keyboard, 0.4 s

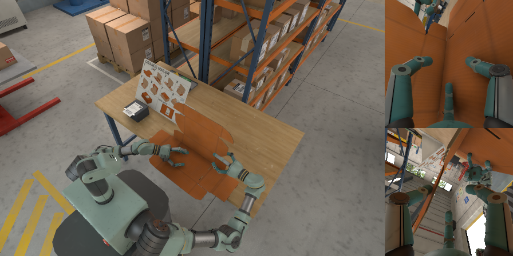R 146 1016 654, -74 5 67, -68 -4 -74, 73, tips 0 -44 147, 39 23 146, -39 22 146. L -34 1118 723, 95 30 -6, -21 48 -85, 73, tips 0 45 146, 39 -22 147, -38 -22 147. Base. Camera 1952, 1 76 64, 100 -1 0

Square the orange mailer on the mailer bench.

R> a22 f16 s28 i11 l12 x1 L> z8
